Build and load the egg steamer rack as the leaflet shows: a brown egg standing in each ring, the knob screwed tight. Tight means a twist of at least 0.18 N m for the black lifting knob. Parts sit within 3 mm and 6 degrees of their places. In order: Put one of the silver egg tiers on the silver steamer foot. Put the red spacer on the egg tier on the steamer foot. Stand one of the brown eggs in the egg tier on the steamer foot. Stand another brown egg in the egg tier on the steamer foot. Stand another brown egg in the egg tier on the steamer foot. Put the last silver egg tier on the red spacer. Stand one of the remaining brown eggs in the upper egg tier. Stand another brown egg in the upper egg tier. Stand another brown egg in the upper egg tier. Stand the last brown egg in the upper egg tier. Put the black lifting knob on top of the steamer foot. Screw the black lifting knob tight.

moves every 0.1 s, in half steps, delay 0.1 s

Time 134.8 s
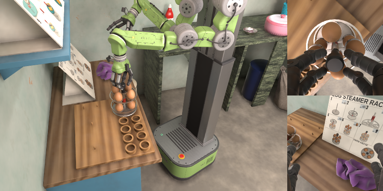C539 R457647580443555439427500569126t518426647i518574647m482574647r482426647e550642576 L469674486500600500554500584028t518522647i518478647m482478647r482522646e545613497

L502498499500396500500e499500498
L503500500500396500500
L503498500500402500500
L503498500500430500500
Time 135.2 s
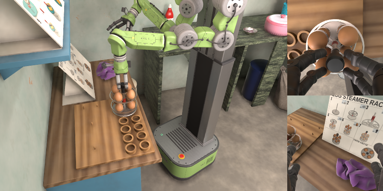C539 R457647580443555439427500569126t518426647i518574647m482574647r482426647e550642576 L469674486500600500479500598028t518522647i518478647m482478647r482522646e545613497

L503498500498460501500t500496500i500503500m500503500r500497500
L503498500498480501500t500494500i500509500m500508500r500492500
L503500500500492500500t500494500i500506500m500510500r500489500
Lt500494500i500506500m500505500r500495500
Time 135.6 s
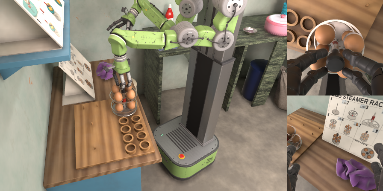C539 R457647580443555439427500569126t518426647i518574647m482574647r482426647e550642576 L469674486500600500444500583018t518517647i518483647m482483647r482518647e545611497

Lt500495500i500505500m500505500r500495500
Lt500495498i500507498m500505498r500495498
Lt500492496i500512494m500511495r500489495
Li500511495
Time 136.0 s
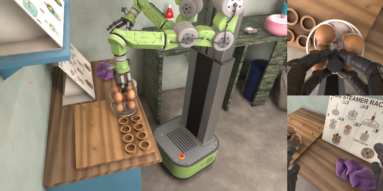C539 R457647580443555439427500569126t518426647i518574647m482574647r482426647e550642576 L469674486500600500444500583010t518513647i518487647m482488646r482512646e545611497

L503500500500510500500i500511495
L503500500500528500500t500493497
L503500500501562502500i500512495
L503500500501592502500r500492497
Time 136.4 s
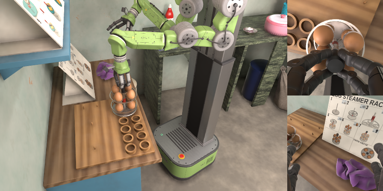C539 R457647580443555439427500569126t518426647i518574647m482574647r482426647e550642576 L469674486500600500458500591007t519511646i518488646m482490645r482510645e545611497

L503500500500606500500t499494497i500512495m500508497r500491497
L501500502500610500500t499492497i500514494m500510496r500489496
L501498502500610500500t499491496i500516493m500511495r500488495
L503498500500608500500i500517492m500512494r500487494
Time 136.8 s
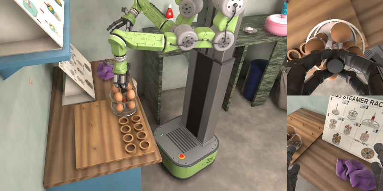C539 R457647580443555439427500569126t518426647i518574647m482574647r482426647e550642576 L469674486500600500545500589005t519510645i518489646m482491645r482509645e545615497

L503500500500608500500
L503498500500608500500m500512495
L504498502500608500500
L504498502500610500500
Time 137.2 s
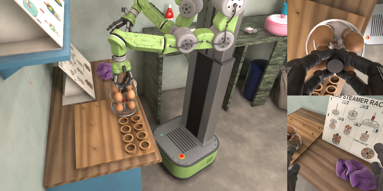C539 R457647580443555439427500569126t518426647i518574647m482574647r482426647e550642576 L469674486500600500593500538005t519510645i518489645m482491645r482509645e545617497

L504498502500610500500
L504498502500608500500
L504498502500608500500
L504498502500608500500
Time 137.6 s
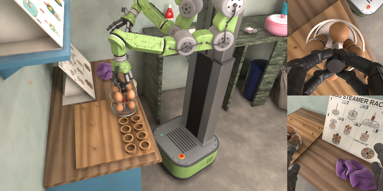C539 R457647580443555439427500569126t518426647i518574647m482574647r482426647e550642576 L468674486500600500586500449005t519510645i518490645m482491645r482509645e545622497

L504498502500610500500
L504498502500610500500
L503498500500608500500
L504498499500608500500
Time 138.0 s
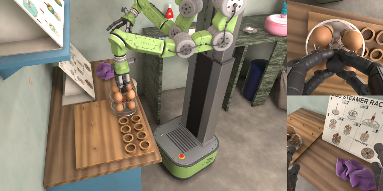C539 R457647580443555439427500569126t518426647i518574647m482574647r482426647e550642576 L468674486500600500520500402004t519510645i518490645m482491645r482509645e544625497

L504498499500608500500
L503498500500610500500
L503498500500608500500
L504498499500608500500
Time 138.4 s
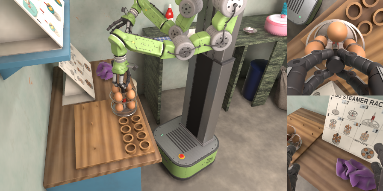C539 R457647580443555439427500569126t518426647i518574647m482574647r482426647e550642576 L468674486500600500450500413004t519510645i518490645m482492645r482509645e544627497

L504498499500608500500
L503498500500608500500
L503498500500610500500
L503498500501610502500
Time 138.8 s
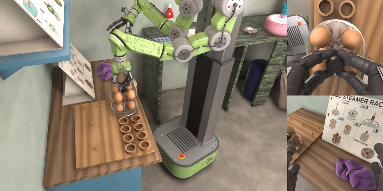C539 R457647580443555439427500569126t518426647i518574647m482574647r482426647e550642576 L469675486500600500403501478004t519510645i518490645m482492645r482509645e543630496

L503498500501608502500i501515493m501511495r501488495
L503496500498602501500
L503496500498574501500
L503496500500542500500t499493497i501512495m501508497r501490496
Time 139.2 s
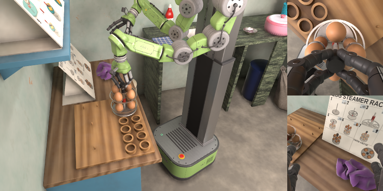C539 R457647580443555439427500569126t518426647i518574647m482574647r482426647e550642576 L469675486500600500417500556004t519510645i518490645m482492645r482509645e542634496

L503494500500518500500t500498499i500504499m500503499r500497499
Lt500501500i500499500m500499500r500501500
L503494500t500501500r500501500
Lt500502499i500499499m500498499r500501499
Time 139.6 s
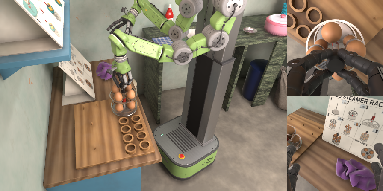C539 R457647580443555439427500569126t518426647i518574647m482574647r482426647e550642576 L469674486500600500422500563008t520511646i518488646m482490645r482511645e542634496

Lt500502499i500498499m500498499r500502499
Lt499506500i500494500m500493500r500506500
Lt499510501i500491500m500489501r500510501
Lt499507501i500491500r500510501
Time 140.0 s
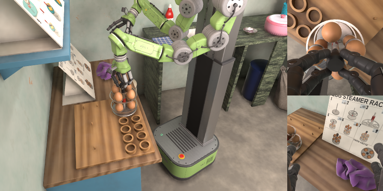C539 R457647580443555439427500569126t518426647i518574647m482574647r482426647e550642576 L469674486500600500422500562021t519518645i518482646m482483645r482517645e542634496

L502498499500484500500i500496501m500495501r500505501
L502500499500446500500
L503500500500412500500t500500501
L503498500500398500500
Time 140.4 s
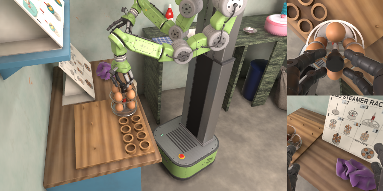C539 R457647580443555439427500569126t518426647i518574647m482574647r482426647e550642576 L469674486500600500408500539028t518522646i518478647m482478646r482522646e542633496

L503498500500398500500
L503500500500398500500
L503498500500396500500
L503498500500396500500
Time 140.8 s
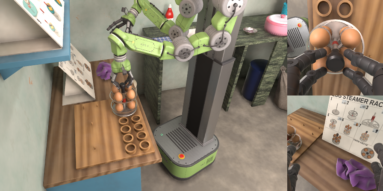C539 R457647580443555439427500569126t518426647i518574647m482574647r482426647e550642576 L469674486500600500407500462028t518522647i518478647m482478646r482522646e543629496

L502498499500398500500
L503500500500398500500
L503498500500398500500e503490500
L503498500500398500500
